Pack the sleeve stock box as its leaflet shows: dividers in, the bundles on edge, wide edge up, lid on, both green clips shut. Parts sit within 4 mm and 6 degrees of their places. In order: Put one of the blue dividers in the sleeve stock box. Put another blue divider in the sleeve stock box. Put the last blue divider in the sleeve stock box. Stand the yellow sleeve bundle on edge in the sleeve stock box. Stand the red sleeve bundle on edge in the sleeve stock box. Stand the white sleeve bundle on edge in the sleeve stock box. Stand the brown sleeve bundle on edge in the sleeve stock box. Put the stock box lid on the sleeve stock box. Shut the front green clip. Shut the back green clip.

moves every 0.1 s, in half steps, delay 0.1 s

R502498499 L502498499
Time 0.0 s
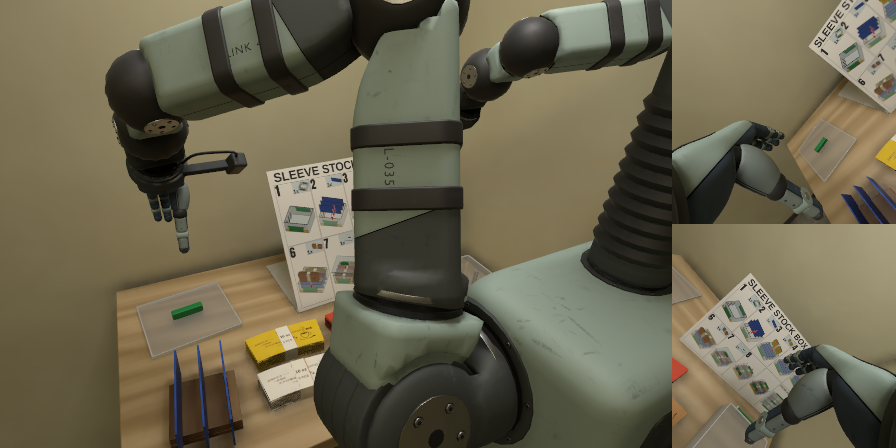C529 R541568421500600501456499590080t513490603i518589604m503590605r489590602e616505386 L447577377501600500545499411081t513510603i518411604m503411605r489410602e514504336

L502500499
L504506502501498497500
R501500497 L507514508502496495500e488500500
L510524513504496491500e481498495
L514532520505494488500e475498493
L520540528505492484500e471500493
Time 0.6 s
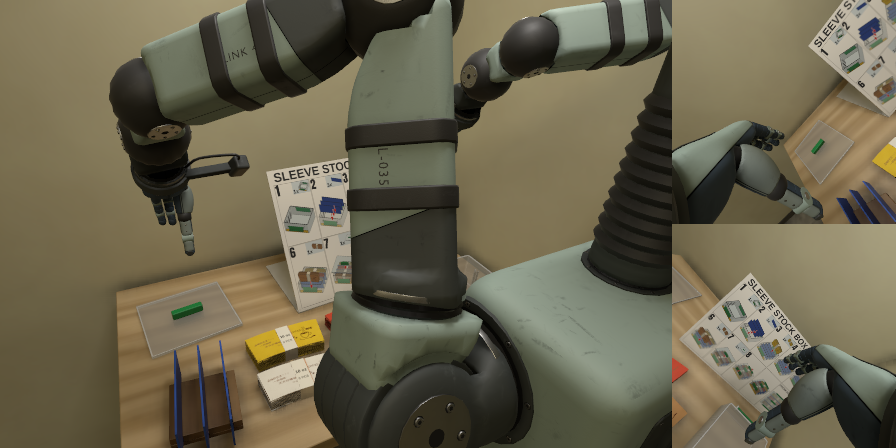C529 R541568422500600501456500590080t513490603i518589604m503590605r489590602e616505386 L448580379505600501546498411081t513510603i518411604m503411605r489410602e512503335

L527544535505490481500e466498492
L536546539509488479500e462500489
L545546543510488476500e458500487
L556546546510488476500e454502484
L565540550510488476500e451502482
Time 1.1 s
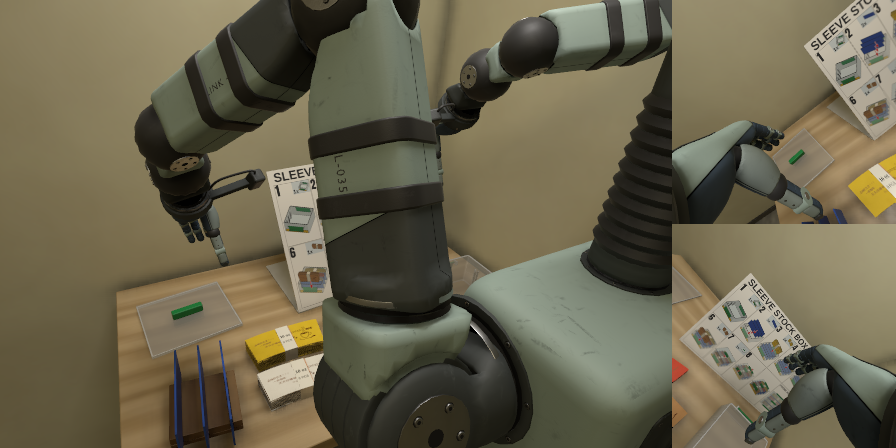C529 R540568421500600501456500590080t513490603i518589604m503590605r489590602e616505386 L458593390524597508554493416081t513510603i518411604m503411605r489410602e501503332

L573532551508490477500e450504480
L573524548508494482500e448508481
L574518541506500487500e448512481
L569512532502506496500e446514482
L561508523498512505500e444516483
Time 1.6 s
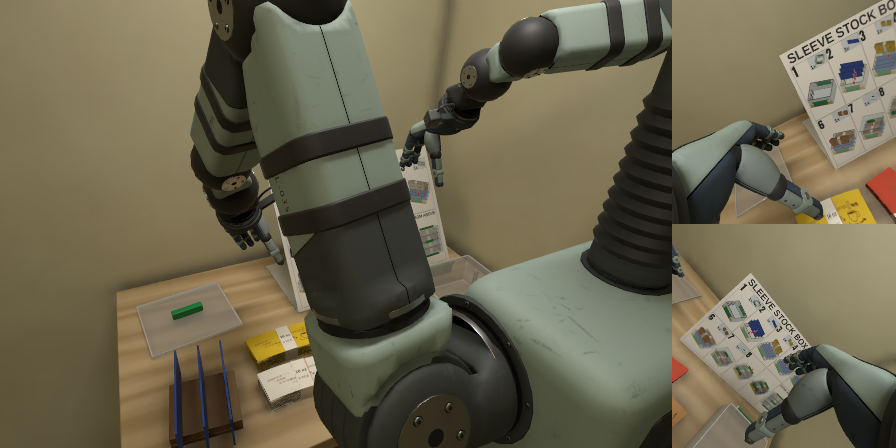C529 R540568421500600501456500590080t513490603i518589604m503590605r489590602e616505386 L475600401539591515557489419081t513510603i518411604m503411605r489410602e491504328

L552502514496518514500e445520485
L540498505496522521500e448524486
L527492499494522526500e451524486
L517484493494522526500e455524486
L507476489494520526500e458524487
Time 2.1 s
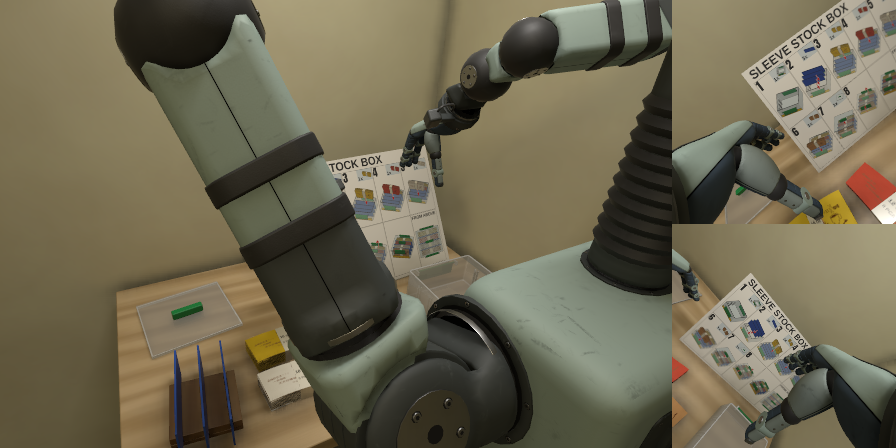C529 R540568421500600501456500590080t513490603i518589604m503590605r489590602e616505386 L487601404526596506544494410081t513510603i518411604m503411605r489410602e475510322

L500472488496518525500e463524487
L495470487497514523500e468522488
L492472486497512520500e473520490
L492474486498510517500e479516491
L493478488499508514500e483514494
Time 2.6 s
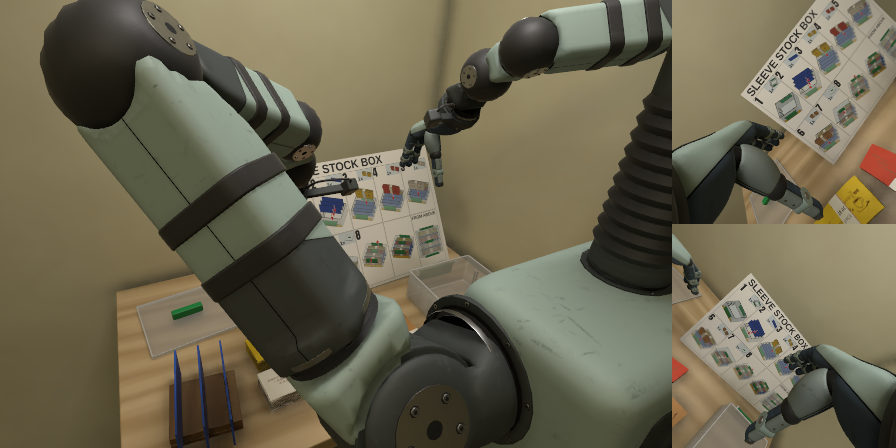C529 R540568421500600501456500590080t513490603i518589604m503590605r489590602e616505386 L485594401506600501531499405081t513510603i518411604m503411605r489410602e467515318

L495482491499504510500e489510497
L497488495498502505500e494506501
hold
hold
hold
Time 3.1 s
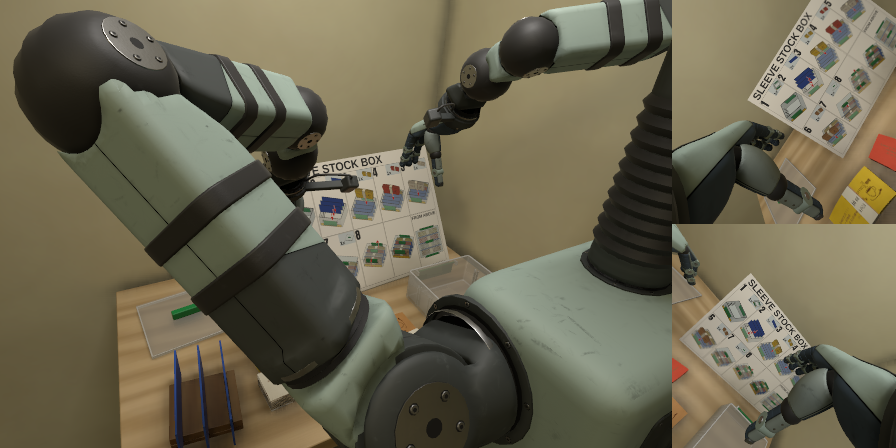C529 R540568421500600501456500590080t513490603i518589604m503590605r489590602e616505386 L484591400500600500528500404081t513510603i518411604m503411605r489410602e465517318

hold
hold
hold
L502498496
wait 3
L502498499 B499501498
B497503491
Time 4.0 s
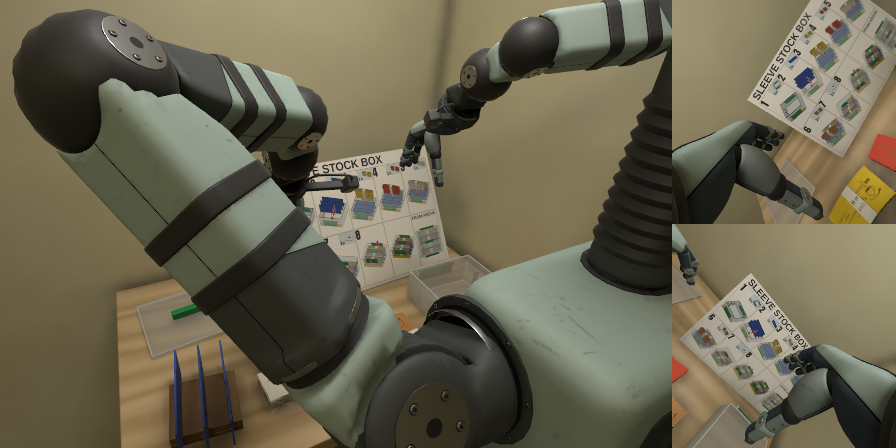C529 R541568421500600501456500590080t513490603i518589604m503590605r489590602e616505386 L484591400500600500528500404081t513510603i518411604m503411605r489410602e465517317

B493506479
B489510466
B486514454
B483518443
B480520434
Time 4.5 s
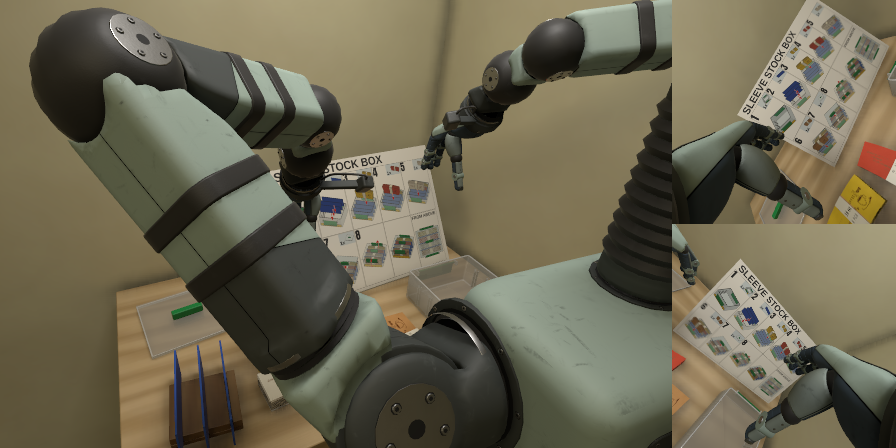C529 R551568418500600501466499594080t513490603i518589604m503590605r489590602e621505376 L492591402500600500517500402081t513510603i518411604m503411605r489410602e464516321

B478522428
B477524423
B476525420
B476525420
B476525421
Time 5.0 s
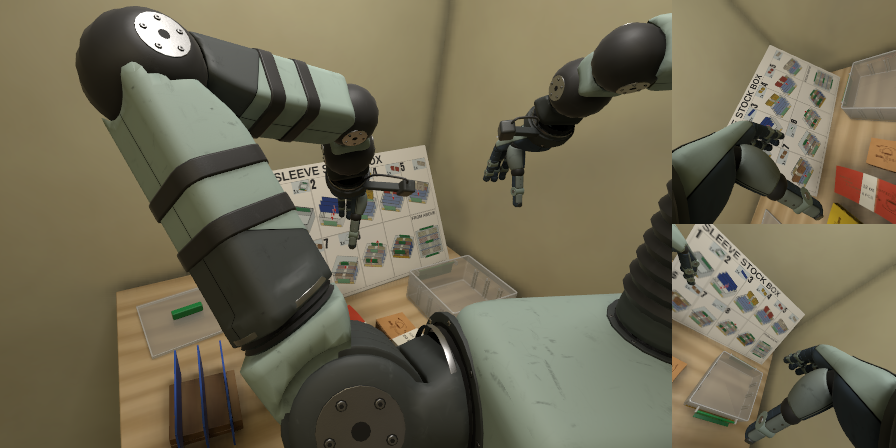C529 R576568401500600500496500600080t513490603i518589604m503590605r489590602e631505339 L515591404500600500487500401081t513510603i518411604m503411605r489410602e465517336

B477523426
B479521432
B482518440
B485515450
B488512461
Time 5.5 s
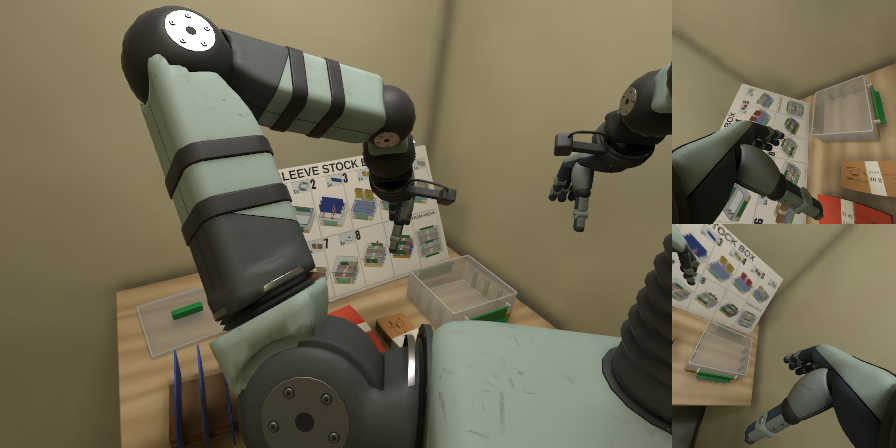C529 R591568384501600500519499598080t513490603i518589604m503590605r489590602e630505311 L533591401500600500465500406081t513510603i518411604m503411605r489410602e468517347

B492508474
B496504487
hold
hold
hold
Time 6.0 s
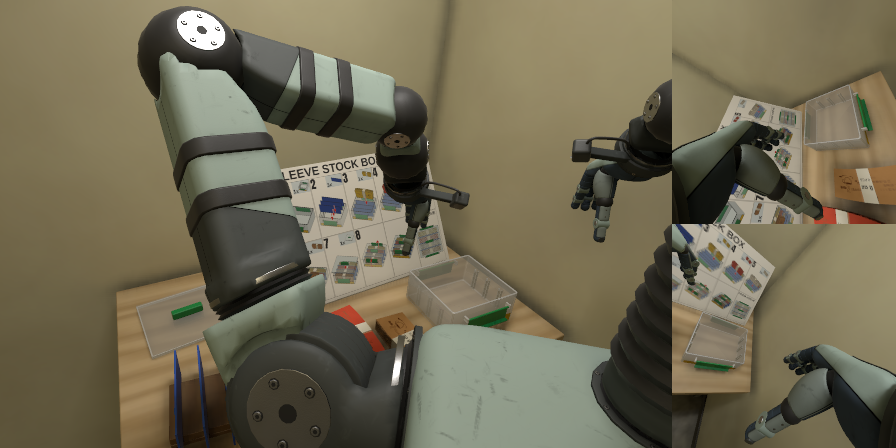C529 R594568380501600500524500597080t513490603i518589604m503590605r489590602e629505305 L536591400500600500460500408081t513510603i518411604m503411605r489410602e469517349

hold
hold
R503490514497490499500 L489512501504508491500t500498501i500502501m500502500r500503500
R512480537494480497500 L478528506510516481500t500495501i500506501m500506500r500506500
R517470562490472494500 L453546506512520473500t500491501i500509501m500509500r500509500e388584490
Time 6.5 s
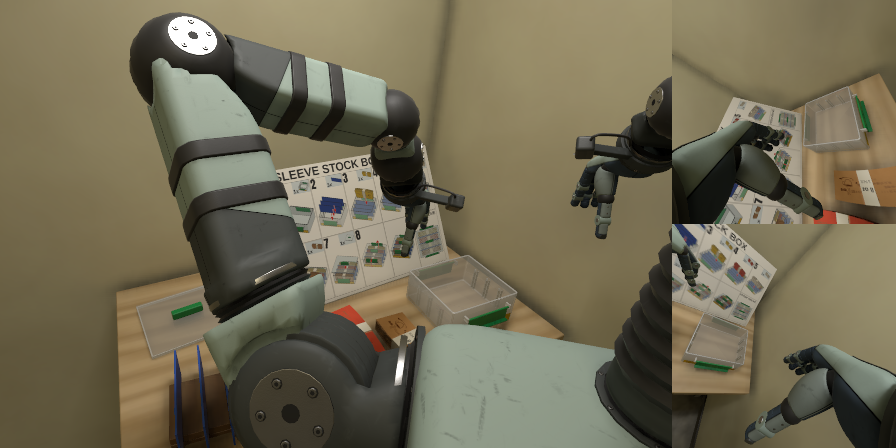C529 R594567382501600499519501598080t513490603i518589604m503590605r489590602e629506305 L535592400504600502457503410081t513509604i518412605m503411605r490412602e467518349

R518462577489466493500 L435556498513524467500t500490500i500510500m500511500r500510500e363620470
R520458580489466493500 L420556485514526469500t500489500i500510500m500511500r500511500e358648445
R518458572492470493500 L416550474513524479500t500489500i500510500m500511500r500511500e380660426
R521462566493472495500 L416544465510524485500t500489500i500511500m500511500r500511500e409672413
R521468557493474495500 L418538457507526492500t500488500i500511500m500511500r500511500e438684411
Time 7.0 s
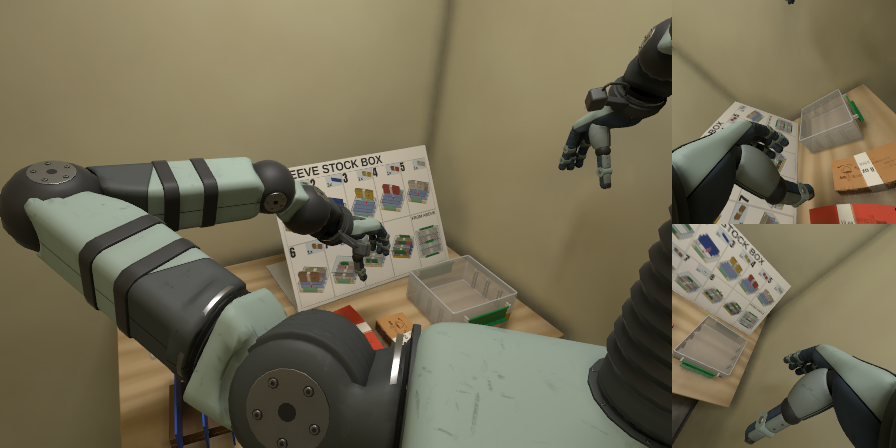C529 R600556403508599489490511599080t513490603i518589604m503590605r489590602e621509318 L516606397530595509441526423050t513492605i518430605m503430605r490429602e430559334

R520474551493478495500 L414534450503526498500t500489500i500510500m500511500r500510500e471672413
R514480536494482497500 L406532443503524505500t500493499i500504499m500502499r500505500e495634418
R510486522496486498500 L400530433501526511500t500502500i500501500m500501500r500501500
R507492508499492498500 L398526425500528516500t500501500i500502500m500502500r500502500e503548432
R504496500500496500500 L398522422497526520500t500500501i500500501m500500501e495502434
